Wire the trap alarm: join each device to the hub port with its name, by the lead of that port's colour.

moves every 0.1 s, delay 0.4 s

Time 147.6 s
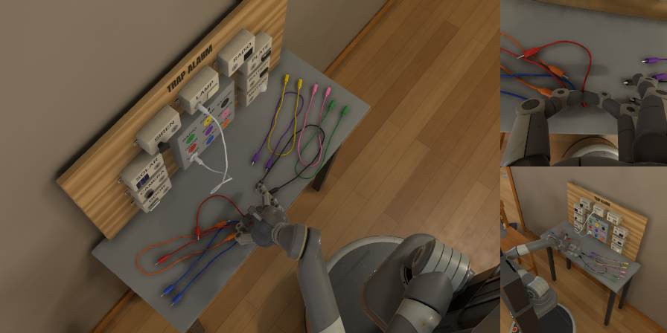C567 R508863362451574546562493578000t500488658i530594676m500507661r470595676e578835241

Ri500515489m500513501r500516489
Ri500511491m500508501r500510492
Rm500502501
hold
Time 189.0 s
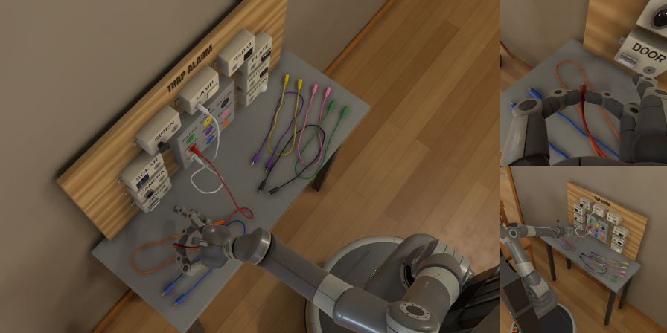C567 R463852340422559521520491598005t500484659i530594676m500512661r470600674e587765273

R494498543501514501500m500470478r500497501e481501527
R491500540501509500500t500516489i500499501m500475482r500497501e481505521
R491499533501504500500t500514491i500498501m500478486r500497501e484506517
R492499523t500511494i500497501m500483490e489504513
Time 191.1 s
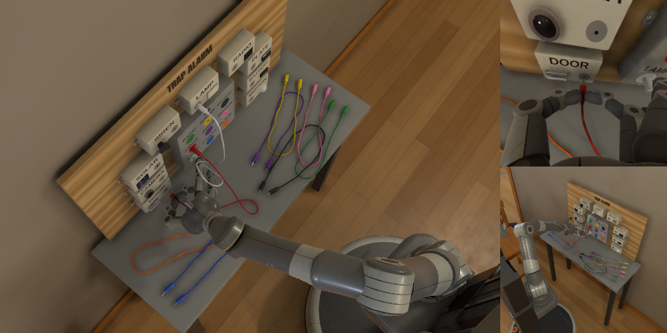C567 R458851372440557556562489578005t500484659i530622659m500512662r470620660e576761296

hold
R500500502499501499500
R499499503498501498500
R498498503
R497499502
R497500501
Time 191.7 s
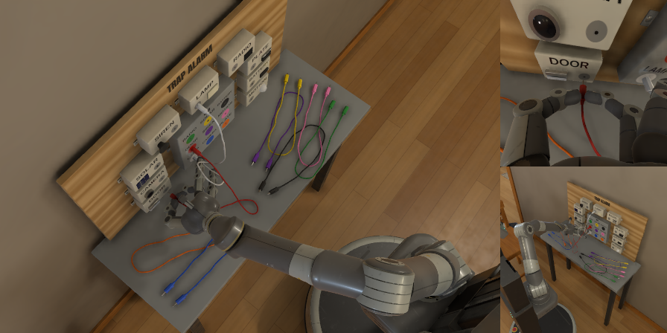C567 R458851372440557556562489578005t500484659i530624658m500512662r470626656e576761296

R497500503
R497499503
R496500503
R496499504
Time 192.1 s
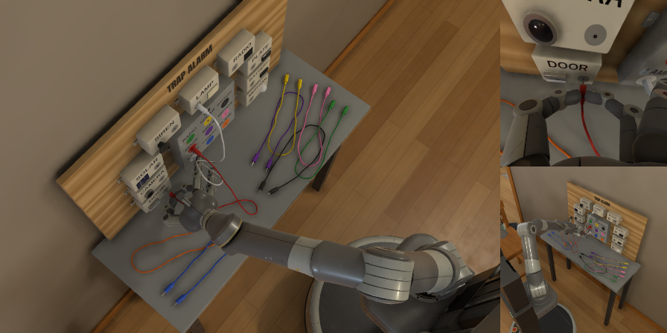C567 R457851373441559555562490577005t500484659i530624658m500512662r470626656e576759301

R495500504
R496500504
hold
hold
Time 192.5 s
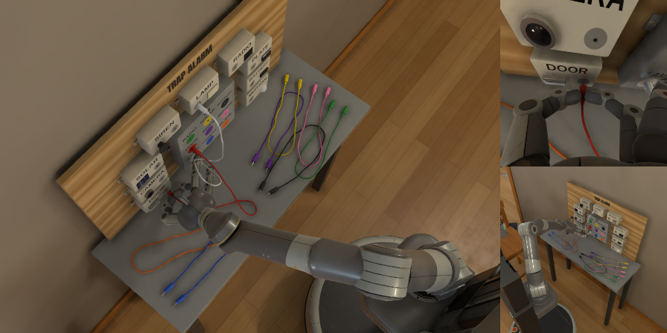C567 R456851374441559555562490577005t500484659i530624658m500512662r470626656e575760303

hold
hold
R499500501t500495498i500502498m500508498r500499501
R500500501t500491498m500512498
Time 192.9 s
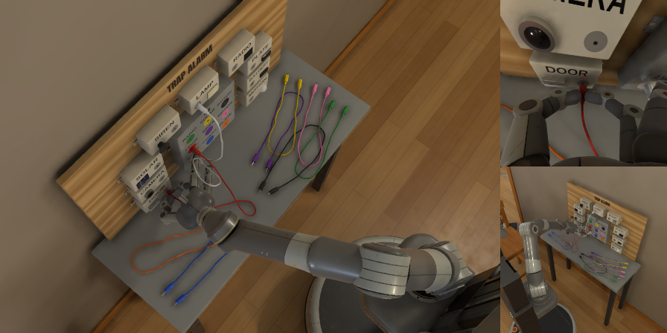C567 R455851375441559555562490578005t500484659i530624658m500512661r470626656e575760304

R501500500t500490498m500513498
R501500499t500495500i500502498m500506500
Rm500500501
R501501499t500501501
R504501497
R505501496501500501500m500499500
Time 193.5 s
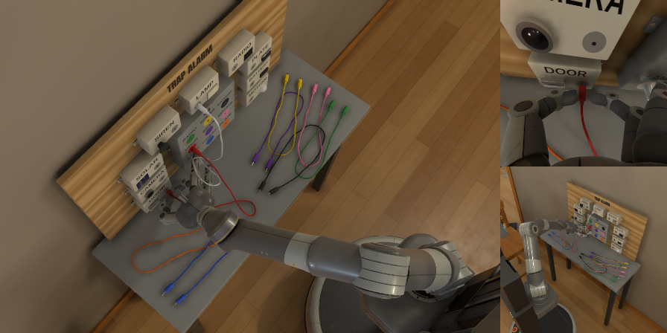C567 R455851375441559555562490577021t500477657i530624658m500521659r470625656e575760304

R505502497503500503500
R504504497504499504500e496517462
R505507498503499504500e492528452
R505505499503500504500e489541440
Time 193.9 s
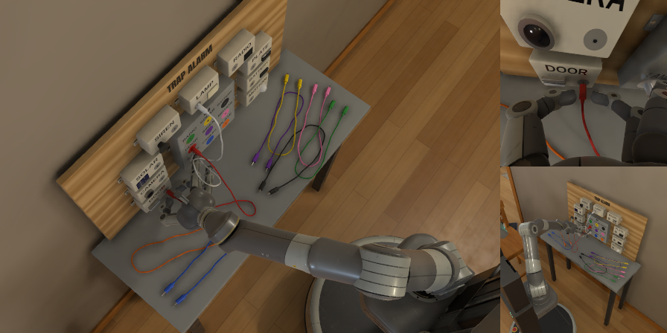C567 R456851374441559555562490578022t500476658i530623658m500522660r470625657e575760303

R503501497504500505500e489551437
R502502497505500505500
R501500499505500505500e491559454
R500501498505499505500e494555464
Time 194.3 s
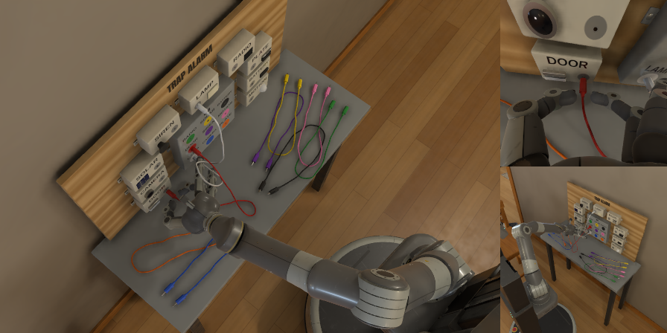C567 R458853374438554557562490578022t500476658i530623658m500521660r470625657e573767288

R500502499505499506500
R500501500
R500500499502500502500
hold
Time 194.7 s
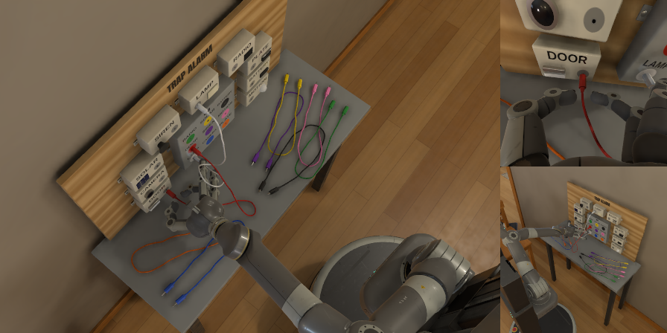C567 R459853373434546559562490577022t500477658i530623658m500521660r470625657e569790264

hold
hold
hold
hold
